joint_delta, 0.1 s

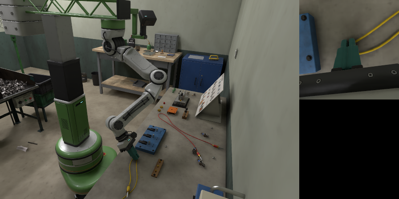R joints 12 71 120 97 -35 -84 52, 633 -331 18, 57 0 -82, -1 -100 0, 3. Torso joints 577. Base. Camera 925 -1003 742, -29 84 -45, 94 35 5

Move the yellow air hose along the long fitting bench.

R500500500500500500500527 B500500500
